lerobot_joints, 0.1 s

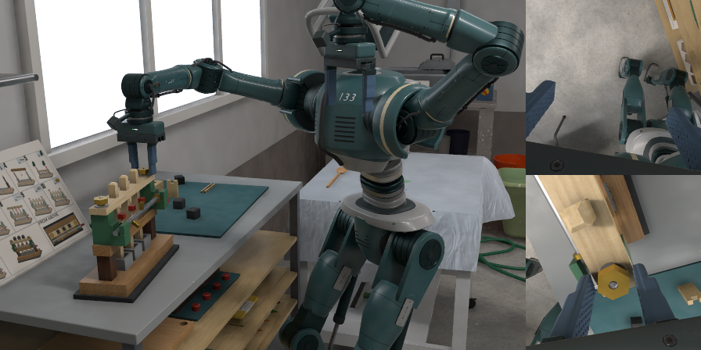R joints 108 20 -107 58 -70 91 -4, 588 -160 224, -1 0 -100, 64 -77 0, 39. L joints -6 124 45 109 -43 107 -137, 299 297 419, 0 0 -100, 0 -100 0, 110. Torso joints 406. Base. Camera 1076 1310 613, -48 -84 -26, -87 50 -2
{"right_j1.pos": 107.7, "right_j2.pos": 20.2, "right_j3.pos": -106.9, "right_j4.pos": 58.3, "right_j5.pos": -70.4, "right_j6.pos": 90.5, "right_j7.pos": -4.0, "right_grip.pos": 35, "left_j1.pos": -5.6, "left_j2.pos": 124.1, "left_j3.pos": 44.7, "left_j4.pos": 109.2, "left_j5.pos": -43.2, "left_j6.pos": 107.4, "left_j7.pos": -137.5, "left_grip.pos": 100, "t1.pos": 405.7, "forward.pos": 0.0, "left.pos": 0.0, "turn_left.pos": 0.0}

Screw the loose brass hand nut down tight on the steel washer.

{"right_j1.pos": 107.0, "right_j2.pos": 20.7, "right_j3.pos": -105.4, "right_j4.pos": 58.6, "right_j5.pos": -71.3, "right_j6.pos": 90.8, "right_j7.pos": -18.0, "right_grip.pos": 15, "left_j1.pos": -5.6, "left_j2.pos": 124.1, "left_j3.pos": 44.7, "left_j4.pos": 109.2, "left_j5.pos": -43.2, "left_j6.pos": 107.4, "left_j7.pos": -137.5, "left_grip.pos": 100, "t1.pos": 405.7, "forward.pos": 0.0, "left.pos": 0.0, "turn_left.pos": 0.0}
